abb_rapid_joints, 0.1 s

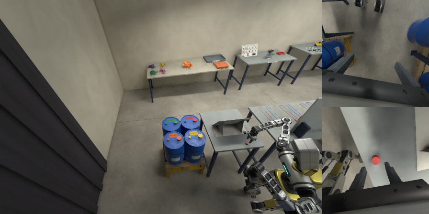R joints 63 119 -78 134 -89 73 6, 209 -432 82, 0 0 -100, 20 -98 0, 50. L joints 123 27 -88 68 -67 116 -134, 470 168 386, 0 0 -100, 0 100 0, 110. Torso joints 410. Base. Camera 937 663 1532, 20 -72 -66, -98 -20 -9
T_ROB_R: MoveAbsJ [63.1,118.7,-77.6,134.3,-88.8,72.9,5.5], vmax, fine, tool0;
T_ROB_R: g_MoveTo 49.6;
T_ROB_L: MoveAbsJ [122.9,27.4,-88.4,68.2,-67.5,115.5,-133.6], vmax, fine, tool0;
T_ROB_L: g_MoveTo 110.0;
Set_torso [410.3];
Set_base [0.0,0.0,0.0];

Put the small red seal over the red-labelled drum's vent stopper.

T_ROB_R: MoveAbsJ [62.4,118.1,-79.0,134.0,-90.1,71.5,5.9], vmax, fine, tool0;
T_ROB_L: MoveAbsJ [122.9,27.3,-88.5,68.2,-67.5,115.5,-133.6], vmax, fine, tool0;
